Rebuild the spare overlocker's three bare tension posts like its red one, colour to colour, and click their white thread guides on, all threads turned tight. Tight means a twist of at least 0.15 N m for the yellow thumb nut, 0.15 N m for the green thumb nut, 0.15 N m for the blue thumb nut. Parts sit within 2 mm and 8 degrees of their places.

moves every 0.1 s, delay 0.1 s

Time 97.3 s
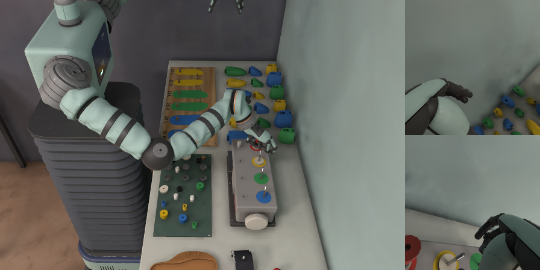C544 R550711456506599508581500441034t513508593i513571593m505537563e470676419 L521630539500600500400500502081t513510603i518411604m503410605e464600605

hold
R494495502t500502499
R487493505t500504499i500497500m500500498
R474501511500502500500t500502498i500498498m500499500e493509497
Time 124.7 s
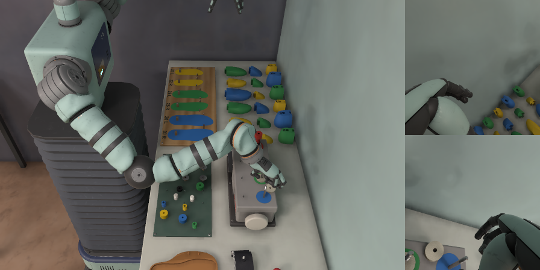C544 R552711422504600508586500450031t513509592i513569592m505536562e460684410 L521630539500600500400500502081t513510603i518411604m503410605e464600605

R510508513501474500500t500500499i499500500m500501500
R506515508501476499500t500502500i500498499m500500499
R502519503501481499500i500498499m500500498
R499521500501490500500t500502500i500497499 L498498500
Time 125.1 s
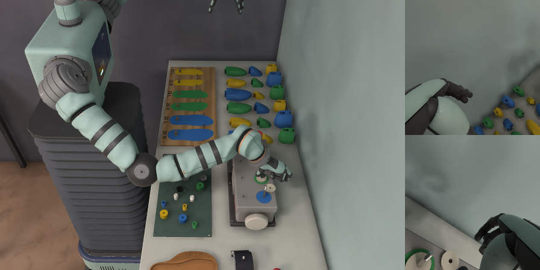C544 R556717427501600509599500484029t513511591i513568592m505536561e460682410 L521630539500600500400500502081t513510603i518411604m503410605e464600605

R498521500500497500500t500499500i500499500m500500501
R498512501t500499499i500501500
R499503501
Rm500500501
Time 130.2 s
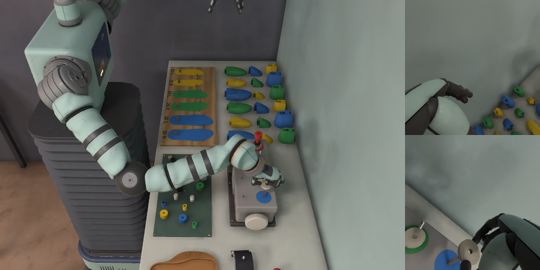C544 R550714419501600510599500489018t514518590i515558591m505537555e455682402 L521630539500600500400500502081t513510603i518411604m503410605e464600605

hold
hold
R499499500
R499500500
R499501501
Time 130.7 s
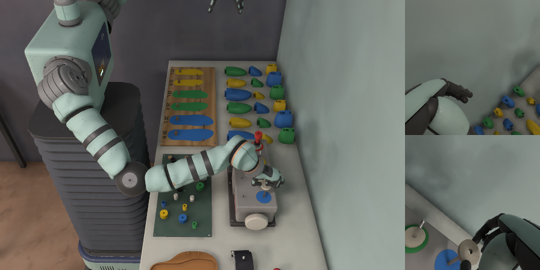C544 R550714419501600510599500489018t514518590i515558591m505537555e455682402 L521630539500600500400500502081t513510603i518411604m503410605e464600605

R499502501
R499502500
R499502500
R499503501
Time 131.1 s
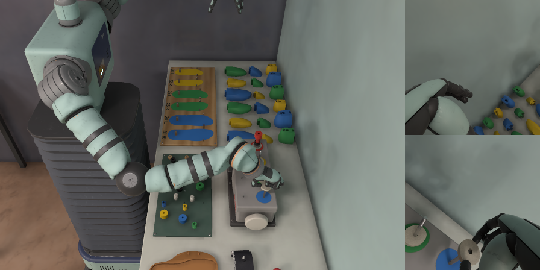C544 R550716419501600510599500489018t514518590i515558591m505537555e455682402 L521630539500600500400500502081t513510603i518411604m503410605e464600605

R499505501
R499506500
R499507500
R498508500t501502500i500496499
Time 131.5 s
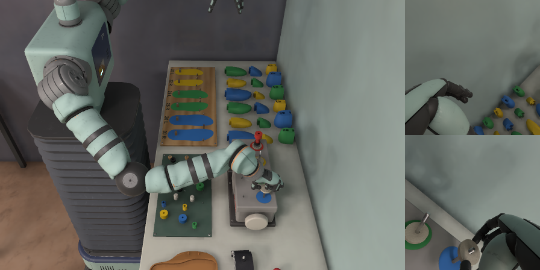C544 R550719419501600510599500489018t514518590i515558591m505537555e454683403 L521630539500600500400500502081t513510603i518411604m503410605e464600605

R498509501
R499510501
R499510501
R499510500
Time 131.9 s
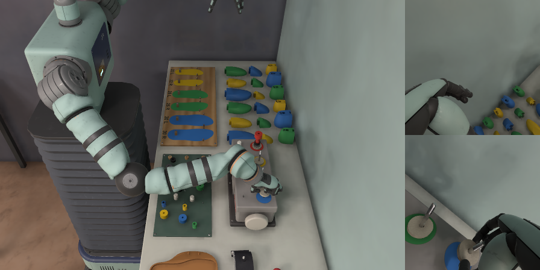C544 R550724419501600510599501489017t515518591i514558591m505537555e454685404 L521630539500600500400500502081t513510603i518411604m503410605e464600605

R499509500
R499506500
R499504500
R499502501t499501499m500500501
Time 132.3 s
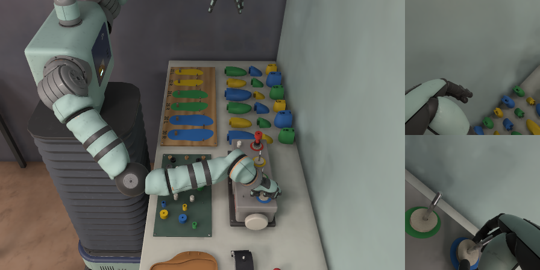C544 R550728419501600510599500489017t515518591i514558591m505537555e454686405 L521630539500600500400500502081t513510603i518411604m503410605e464600605

Ri500498499
Ri500497499
hold
hold
R499500500i500499500
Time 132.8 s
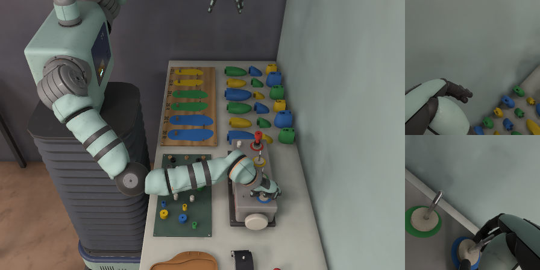C544 R550728419501600510599500489017t514518590i514558591m505537556e454686405 L521630539500600500400500502081t513510603i518411604m503410605e464600605

R499501500t500499500i500501500
Rt500498500i500502500
Rt500497500i500502500
Rt500497501i500502500
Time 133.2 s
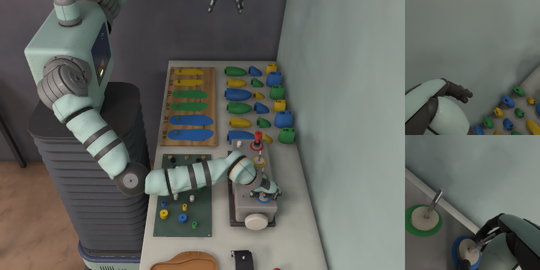C544 R550729419500600510599501489019t514516590i514560591m505537556e454686405 L521630539500600500400500502081t513510603i518411604m503410605e464600605

Rt499495500i499507500m500500501
R499495501t499497500i499508500m500499503
R499492501i499507500m500499504
R499485500i499502500m500500504
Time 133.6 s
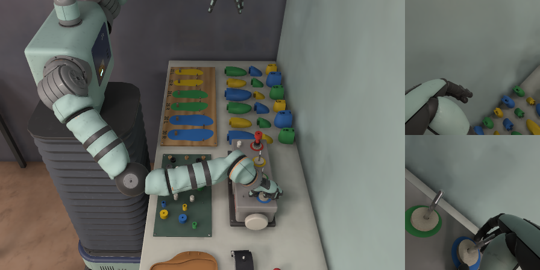C544 R550727419501600510599500489026t514513590i513567591m505536559e454686405 L521630539500600500400500502081t513510603i518411604m503410605e464600605

R499476500i500499500m500500503
R498464501m500500502
R496455501
R485456501498500500500
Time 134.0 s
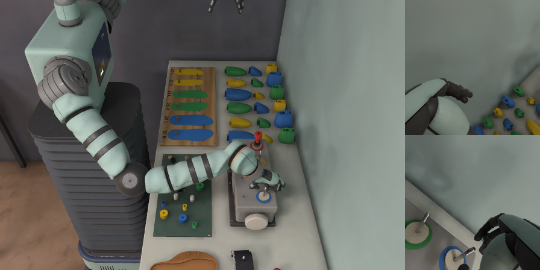C544 R550713419501600509599500489026t514512590i513566591m505536562e455682402 L521630539500600500400500502081t513510603i518411604m503410605e464600605

R473464501496500500500
R471478501494500501500
R475491502493500501500
R485497501495500501500
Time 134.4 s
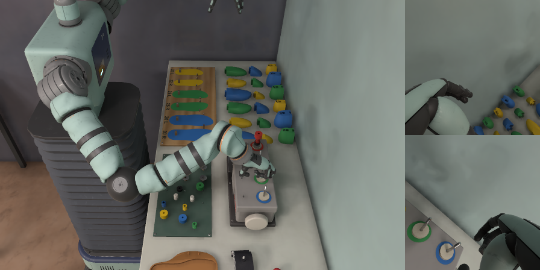C544 R539703419501600501599499489026t514512590i513566591m505536562e449680395 L520630539500600500400500502081t513510603i518411604m503410605e464600605

hold
hold
hold
hold
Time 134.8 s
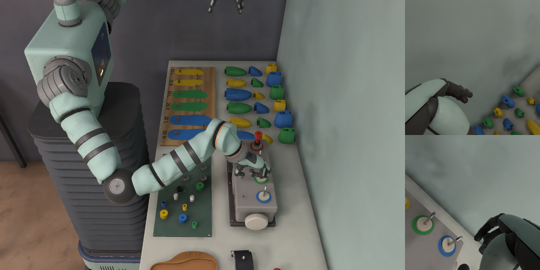C544 R538703419500600499599500489026t514512590i513566591m505536562e449680395 L521630539500600500400500502081t513510603i518411604m503410605e464600605

Rt500499503i500502504m500500504
Rt501494509i501510511m499504519
Rt502486513i502518513m499520536
Rt501480510i504519508m500546538
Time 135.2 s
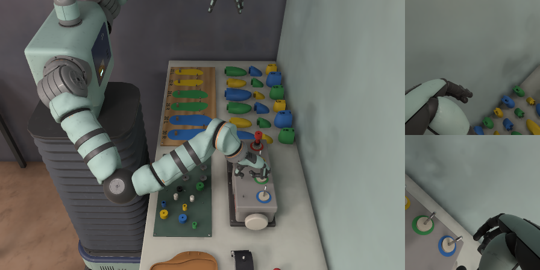C544 R537703419500600499599500489039t515507599i513577602m504539581e449680395 L521630539500600500400500502081t513510603i518411604m503410605e464600605

Rt501483505i505509503m501548525
Rt498491501i503505500m501536508
Rt498496499i503502500
hold
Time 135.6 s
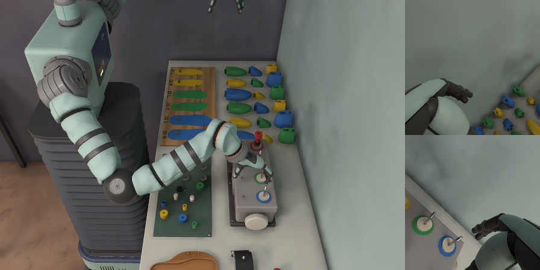C544 R538703419500600499599500489081t514491604i518588605m505588606e449680395 L521630539500600500400500502081t513510603i518411604m503410605e464600605

R497499502t499506501i502497501m500498500
R492503509t499512501i501491501m500491500
R485509517500501500500t499515501i500486501m500489500
R476515526t500512500i500488500m500489500
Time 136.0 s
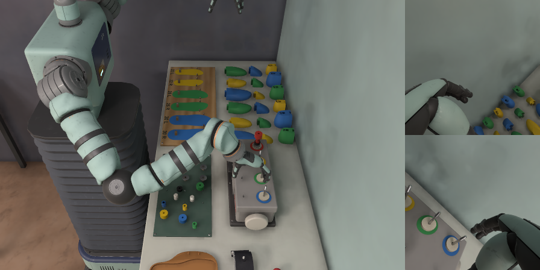C544 R534705423500600499599500489067t513500605i520580606m505581606e447682395 L521630539500600500400500502081t513510603i518411604m503410605e464600605

R469519533500501500500t500511500i500490500m500489500
R466521536500502500500t500505500i500489500m500488500
R466522537500502500500t500507500i500496500m500493500
R466522536500502501500i500496500m500495500
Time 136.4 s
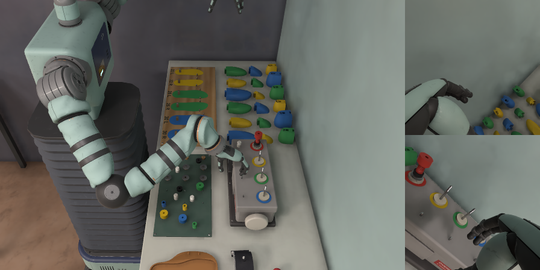C544 R521715439501600499599499486045t513510605i520567606m505568606e440691399 L521630539500600500400500502081t513510603i518411604m503410605e464600605

R467524536500502501500t500503500i500499500m500499500
R469528534500502500500t500505499i500497499m500498499
R471532531500502500500t500500499i500499500
R476539525500502500500t500504499i500497499m500496499
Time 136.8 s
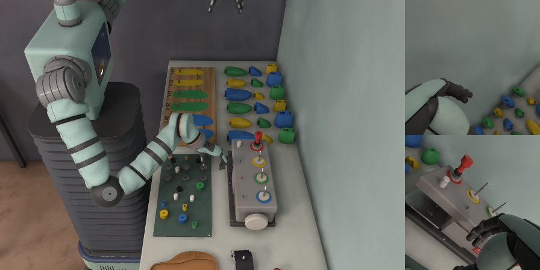C544 R507728454500600499598500483038t513515604i520565605m505566605e432701406 L521630539500600500400500502081t513510603i518411604m503410605e464600605

R482543519t500498500i500499500m500499500
R489537510
R495527504501500501500t500498501
R498514501i500501500
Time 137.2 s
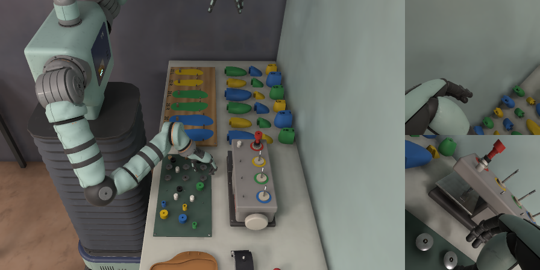C544 R502744459500600499598500482038t513514604i520565605m505565605e427706410 L521630539500600500400500502081t513510603i518411604m503410605e464600605

hold
R499499500
hold
R499500499t500503500i500498500m500498500e502498498
R500509499t500506500i500495500m500496500e502498499
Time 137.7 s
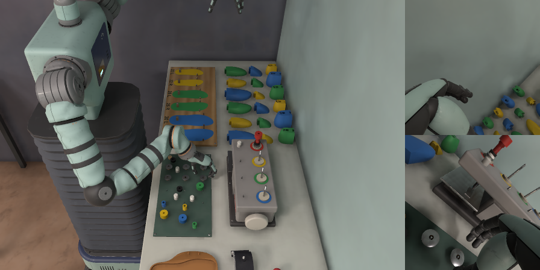C544 R502746459499600500598500482038t513514605i520565605m505565605e427705410 L521630539500600500400500502081t513510603i518411604m503410605e464600605

R500518500500501499500e500500501
R500513500t500505499i500496500m501496500
R499503500500500500500t500505499i500496500m501496500
Rt500504500i500496500m500496500
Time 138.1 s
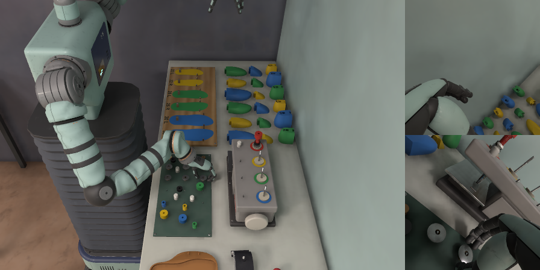C544 R502752459500600500598500481027t513520604i520560605m506560605e427705410 L521630539500600500400500502081t513510603i518411604m503410605e464600605

Ri500496500m500496500
Rt500503500i500496500m500496500
R499496500t500504500i500496500m500496500
R499486500t499500500i501500500m500500501
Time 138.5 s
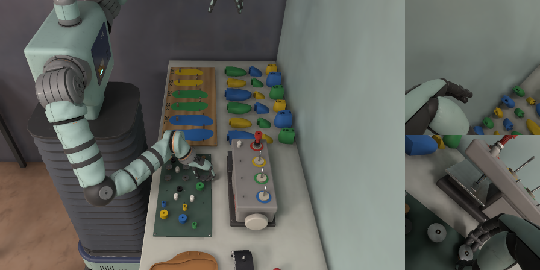C544 R502751459500600499598500481021t513522605i520556605m506556605e427705410 L521630539500600500400500502081t513510603i518411604m503410605e464600605

R500474500t500504499i500499500m500499500
R503461500t501507498i500498499m500498498
R508451500e514496503
R518451499t501507498i499496499m500496498e525493506
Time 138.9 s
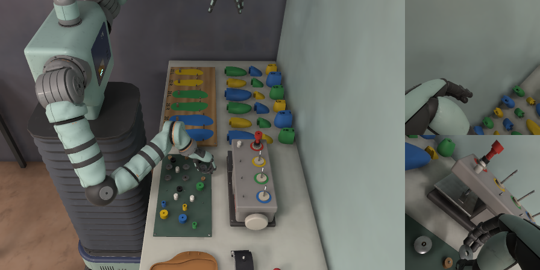C544 R504735459500600500598500481019t513524604i520556605m506556605e430705410 L521630539500600500400500502081t513510603i518411604m503410605e464600605

R529455499t500506499e533491510
R537460499e538488512
R542464498e539483511
R545468498
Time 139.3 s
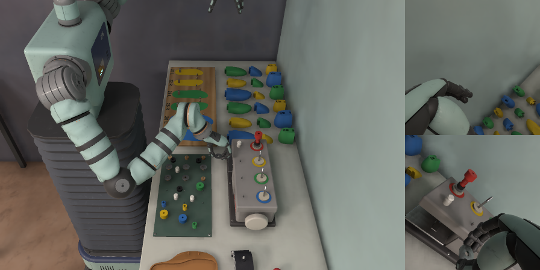C544 R520718458499600500598501481019t513523604i520555605m506555605e446699415 L521630539500600500400500502081t513510603i518411604m503410605e464600605

R546472498
R548479498
R549485498
R541493498
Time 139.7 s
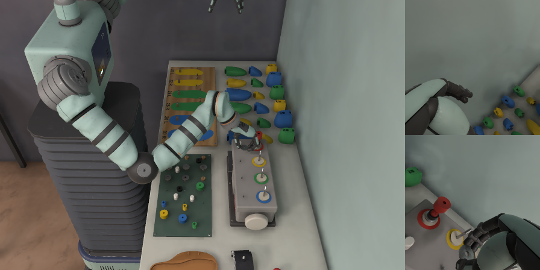C544 R542709457499600500598501481019t513523604i520555605m506555605e462688421 L521630539500600500400500502081t513510603i518411604m503410605e464600605

R529498498
R514500498
R503500499
R499499499
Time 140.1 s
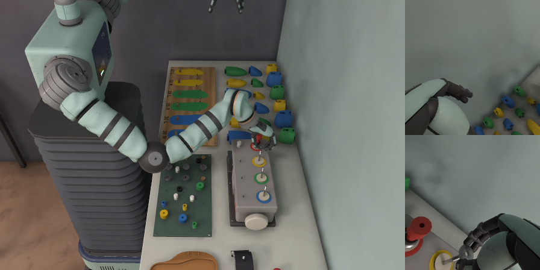C544 R550709457499600500598501481019t513523604i520555605m506555605e466684423 L521630539500600500400500502081t513510603i518411604m503410605e464600605

hold
hold
hold
hold
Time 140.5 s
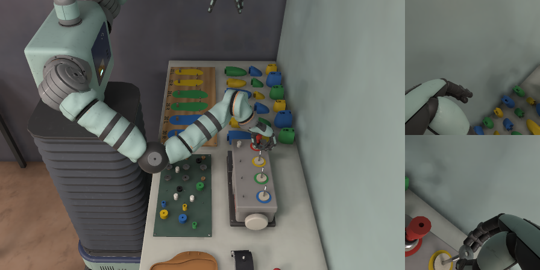C544 R550709457500600500598500481019t513523604i520555605m506555605e466684423 L521630539500600500400500502081t513510603i518411604m503410605e464600605

R499499500
R499499500
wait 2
R499504500
R498509501
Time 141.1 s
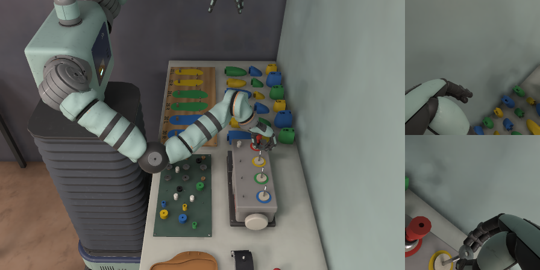C544 R550709457500600500598500481019t513523604i520555605m506555605e466684423 L521630539500600500400500502081t513510603i518411604m503410605e464600605

R498507501
R499504500
R499505499
R498506500
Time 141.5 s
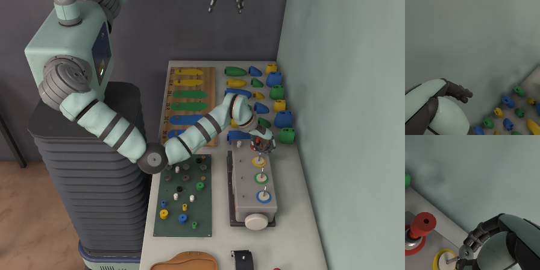C544 R550713457500600499598500481019t513523604i520555605m506555605e465685423 L521630539500600500400500502081t513510603i518411604m503410605e464600605

R498508500
R499511500
R499513500
R499514499
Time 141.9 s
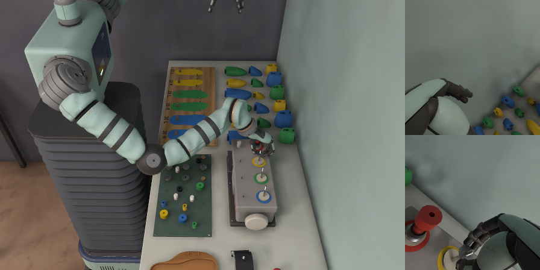C544 R550718457500600499598500481019t513523604i520555605m506555605e464687424 L521630539500600500400500502081t513510603i518411604m503410605e464600605

R499512499
R499510500
hold
hold
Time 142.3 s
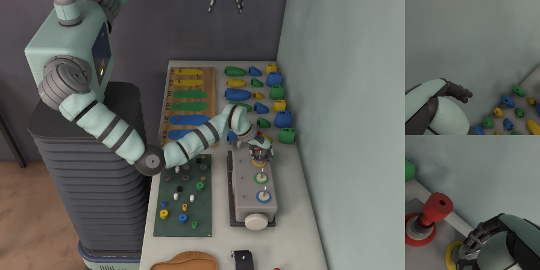C544 R550723457500600500598500481019t513523604i520555605m506555605e463688424 L521630539500600500400500502081t513510603i518411604m503410605e464600605

hold
hold
hold
R498498499
hold
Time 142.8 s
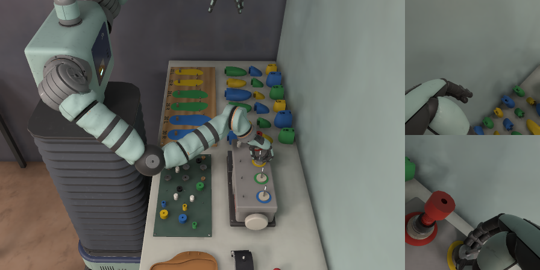C544 R550723457500600499598500481019t513523604i520555605m506555605e463688424 L521630539500600500400500502081t513510603i518411604m503410605e464600605

hold
R499498500
Rt500507498i500498500m499497500
Rt500505499m499498500
Rt500502500i500499500m500499500
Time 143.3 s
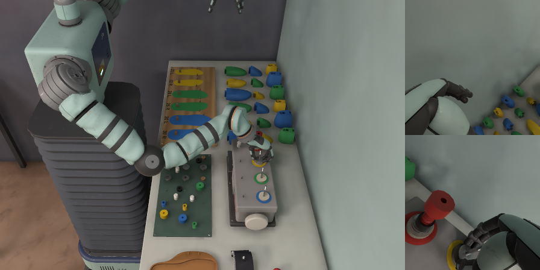C544 R550723457500600499598500481019t513524604i520555605m505556605e463688424 L521630539500600500400500502081t513510603i518411604m503410605e464600605

R499499500t500499500i500500499m501500499
Rt500498500i500501499m501501499
Rt500498500i500502500m500502500
Rt500498500i500503500m500503500
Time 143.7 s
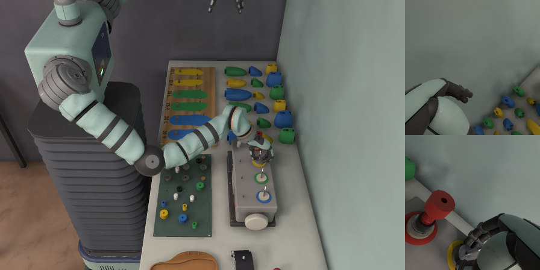C544 R550723457500600500598500481022t513521605i520556605m506557605e463688424 L521630539500600500400500502081t513510603i518411604m503410605e464600605

Rt500494500i500506500m500506500
R499496500t500493500i500507500m500507500
R499492500t500494500i500506500
R499483500e505494497
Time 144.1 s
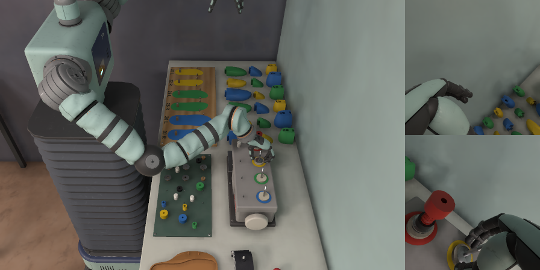C544 R550723457500600499598500481034t512516605i520562605m506563605e463688424 L521630539500600500400500502081t513510603i518411604m503410605e464600605

R498473500e506491496
R495461501
R490455503
R474476508
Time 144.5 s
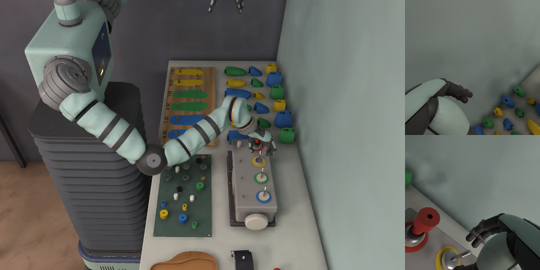C544 R549709457500600500598500481038t512514605i520565605m506565605e465685422 L521630539500600500400500502081t513510603i518411604m503410605e464600605

R459502513
R453519514
R453528514
R454531514e470524497
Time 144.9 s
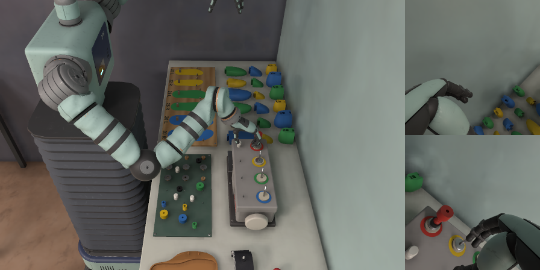C544 R532711463501600500598499481038t512514605i520565605m506565605e454696421 L521630539500600500400500502081t513510603i518411604m503410605e464600605

R455532514e470521496
R457534513
R460536512
R465539511
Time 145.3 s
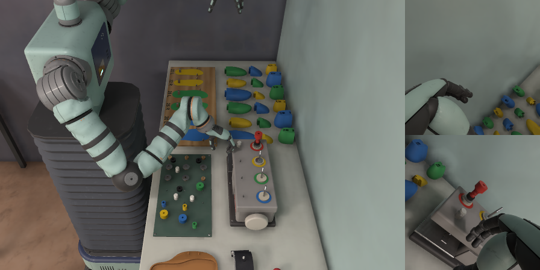C544 R513726469500600499598499481038t512514605i520565605m506565605e440705420 L521630539500600500400500502081t513510603i518411604m503410605e464600605

R470541509
R481536505e486504495
R491527502
R496515500
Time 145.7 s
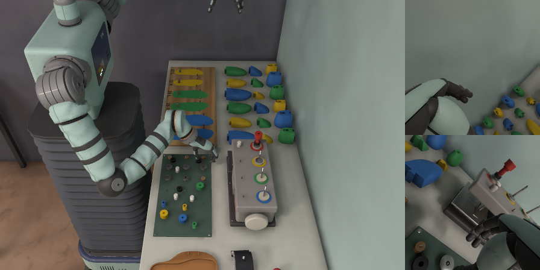C544 R503743472500600499598500481038t512514605i520565605m506565605e433707418 L520630539500600500400500502081t513510603i518411604m503410605e464600605

hold
hold
hold
R499509500t500504500i500498501m500498501
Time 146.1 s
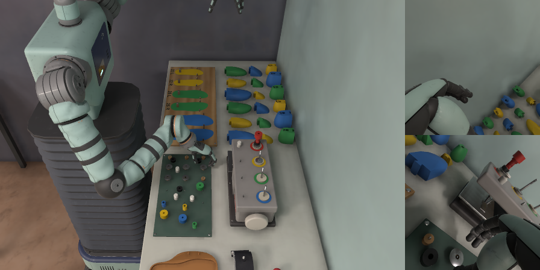C544 R502746472500600499598500481038t512514605i520565605m506565605e432707418 L521630539500600500400500502081t513510603i518411604m503410605e464600605

R500519500t500506500i500496501m500496501
R500513500t500506500i500495500m500495500
Rt500505500i500494500m500494500
Rt500505500i500493500m500494500
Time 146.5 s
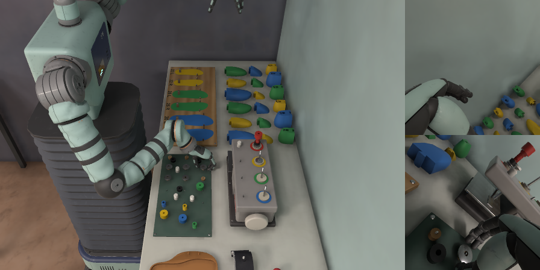C544 R502751472500600499598500481027t512520605i520560605m506560605e432708418 L521630539500600500400500502081t513510603i518411604m503410605e464600605

Rt500505500m500495500
Rt500505500i500494500m500494500
R499497500t500499500i500498500m500496500
R499489500t501504499i499497499m500498499
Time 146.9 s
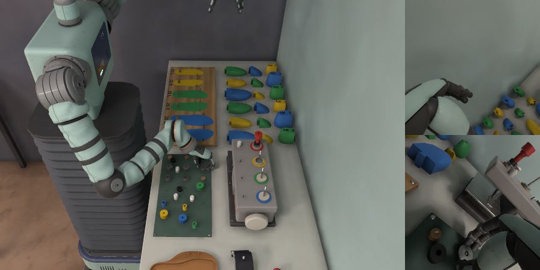C544 R502751472500600499598500481020t512522605i520555606m506555606e432708418 L521630539500600500400500502081t513510603i518411604m503410605e464600605

R499478500t501508497i499496498m500497498e503498499
R501466500e506498501
R504457499t500509498i500495499m499496499e508499505
R512455496e514497507
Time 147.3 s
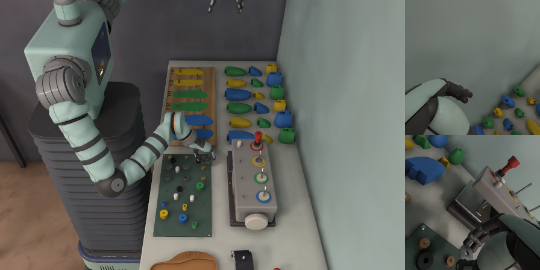C544 R503737472500600500598500481019t513523604i520554605m506555605e434707419 L521630539500600500400500502081t513510603i518411604m503410605e464600605

R522457492e521493507
R529461490e526489506
R534466489e529485504
R536469488e530482502
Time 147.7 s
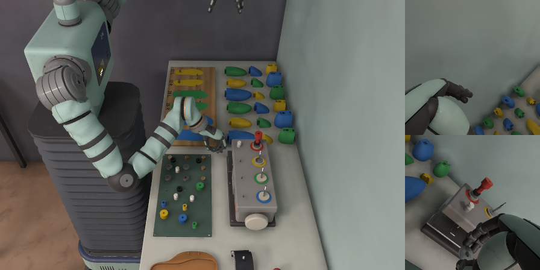C544 R516721468500600500598500481019t512523604i521553606m505555606e445702422 L521630539500600500400500502081t513510603i518411604m503410605e464600605

R538471488
R540475487
R541479486
R542485486
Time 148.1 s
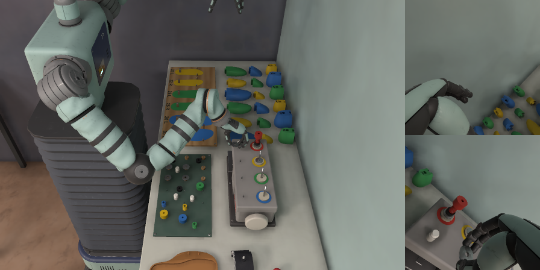C544 R534710462499600500598501481019t512523604i521553606m505555606e458693422 L521630539500600500400500502081t513510603i518411604m503410605e464600605

R541491486
R533496488
R523499491
R511500495
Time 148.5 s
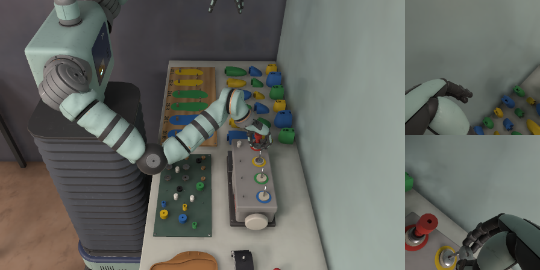C544 R549708457499600500598501481018t512523604i521553606m505555606e466685423 L521630539500600500400500502081t513510603i518411604m503410605e464600605

R502500498
hold
hold
hold
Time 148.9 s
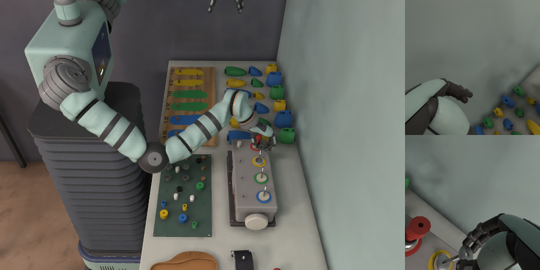C544 R550708457500600499598500481018t512523604i521553606m505555606e466685423 L521630539500600500400500502081t513510603i518411604m503410605e464600605

hold
R499499501
R499499501
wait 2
R499504500
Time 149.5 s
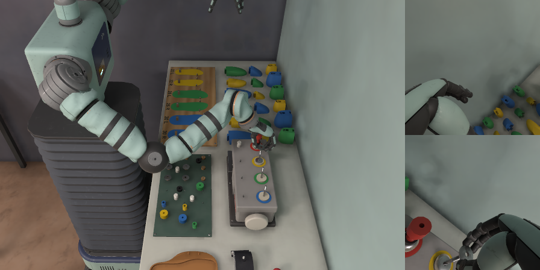C544 R550709457500600499598500481018t512523604i521553606m505555606e466685424 L521630539500600500400500502081t513510603i518411604m503410605e464600605

R499509500
R499508500
R499505500
R499504499
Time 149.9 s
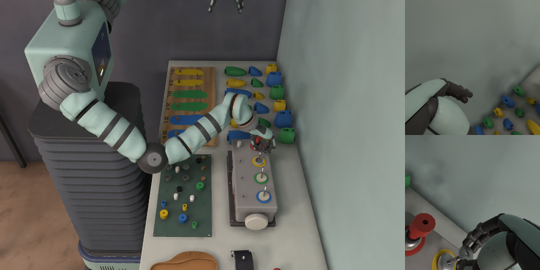C544 R550712457500600500598500481018t512523604i521553606m505555606e465686424 L521630539500600500400500502081t513510603i518411604m503410605e464600605

R499505499
R498508500
R498511500t501508498i498496499m501495498
R499514500
